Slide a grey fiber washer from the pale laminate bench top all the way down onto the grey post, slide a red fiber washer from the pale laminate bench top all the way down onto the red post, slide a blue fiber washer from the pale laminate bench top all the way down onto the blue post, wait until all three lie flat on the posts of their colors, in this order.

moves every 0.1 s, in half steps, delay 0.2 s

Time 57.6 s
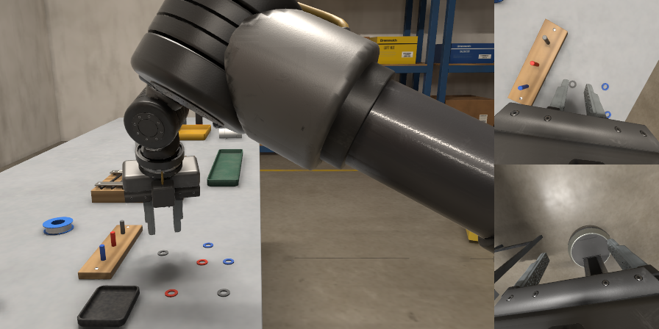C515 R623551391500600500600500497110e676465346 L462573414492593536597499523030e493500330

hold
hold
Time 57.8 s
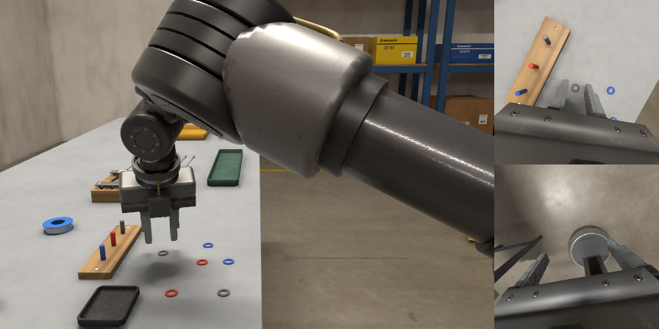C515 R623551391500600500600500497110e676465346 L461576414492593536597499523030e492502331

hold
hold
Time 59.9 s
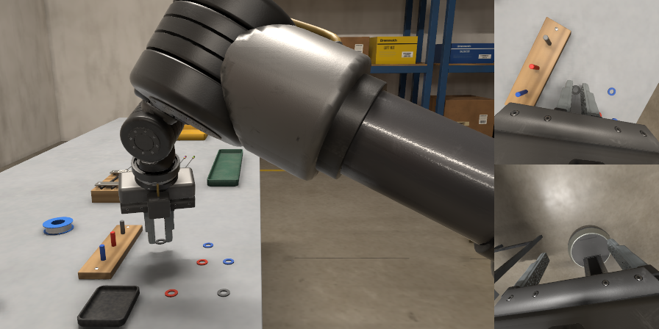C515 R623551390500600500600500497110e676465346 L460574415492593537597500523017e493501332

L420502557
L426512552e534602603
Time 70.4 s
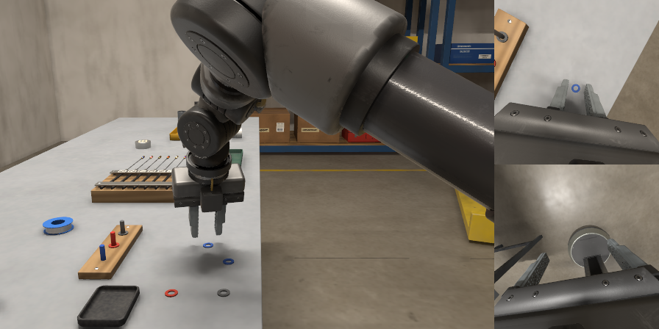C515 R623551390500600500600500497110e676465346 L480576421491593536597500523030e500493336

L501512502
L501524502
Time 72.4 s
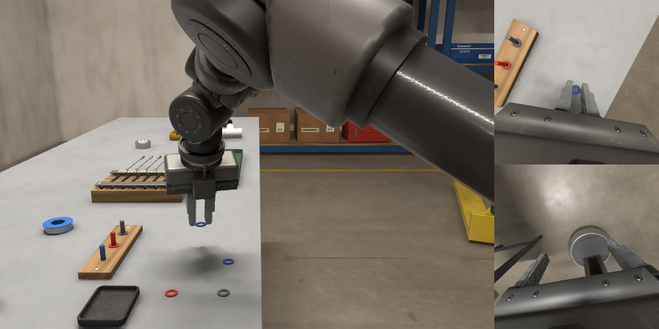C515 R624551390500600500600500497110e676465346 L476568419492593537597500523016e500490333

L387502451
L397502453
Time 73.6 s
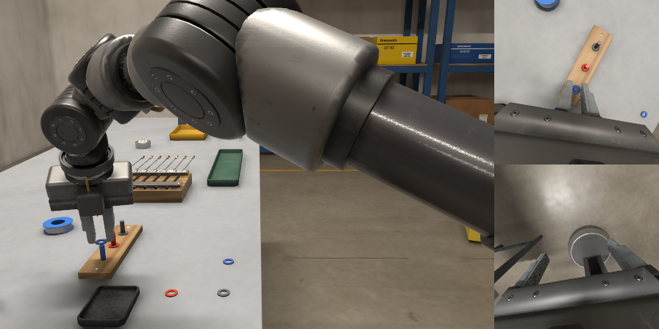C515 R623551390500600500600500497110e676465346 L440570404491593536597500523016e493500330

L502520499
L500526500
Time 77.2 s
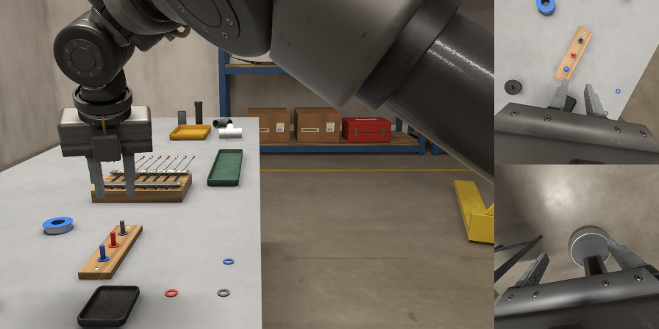C515 R623551390500600500600500497110e676465346 L450549396491593536597500523030e498485318

hold
hold
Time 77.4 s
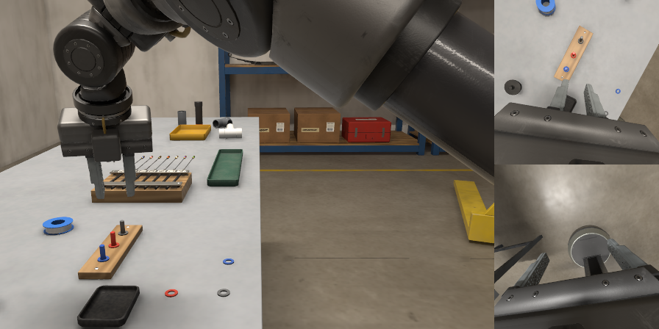C515 R623551390500600500600500497110e676465346 L450549396491593536597500523030e498485318

hold
hold
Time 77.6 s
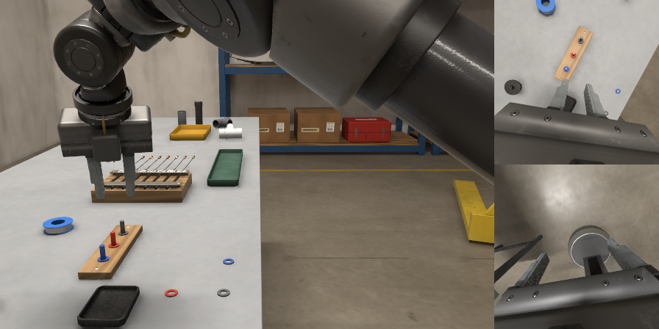C515 R623551390500600500600500497110e676465346 L450549396491593536597500523030e498485318

done
